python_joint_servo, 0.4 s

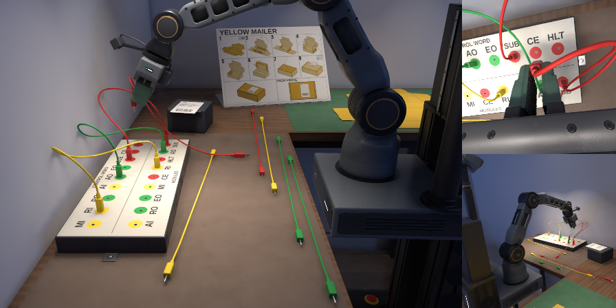R joints -1 24 86 1 44 -1, 632 8 172, 44 1 -90, 2 -100 0, 11. Torso joints 437. Base. Camera 373 971 442, 4 -92 -40, -100 -4 0
arm.servo_j([-0.011, 0.422, 1.499, 0.013, 0.765, -0.017])
arm.gripper.move(0.011)
torso.move(0.437)
base.move(0.000, 0.000, 0.000)

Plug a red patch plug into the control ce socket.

arm.servo_j([-0.019, 0.537, 1.608, 0.021, 0.522, -0.033])
arm.gripper.move(0.000)
